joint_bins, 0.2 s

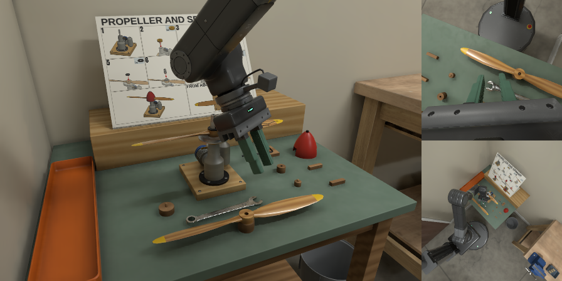R joints -30 49 85 -3 73 3, 460 142 110, -37 -28 -89, -49 87 -7, 26. Torso joints 494. Base. Camera 17 411 396, 85 -32 -42, -35 -94 -1

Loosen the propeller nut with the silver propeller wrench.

102 139 123 98 133 97 61 128 128 128 128
